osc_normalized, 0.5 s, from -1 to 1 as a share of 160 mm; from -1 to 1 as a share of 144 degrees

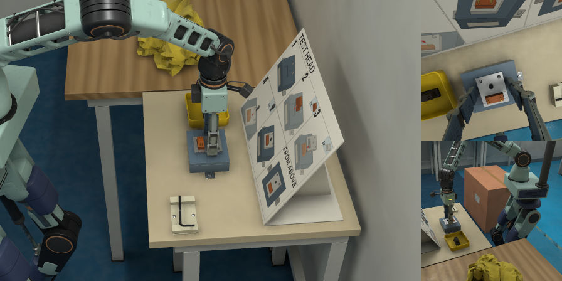R 527 170 865, -1 -1 -100, 23 -97 0, 66. Base. Camera 663 -1117 2082, -8 72 -69, 99 13 3

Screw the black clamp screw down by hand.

[0.027, 0.005, 0.056, 0.000, 0.000, 0.004, 0.04, 0.000, 0.000, 0.000]
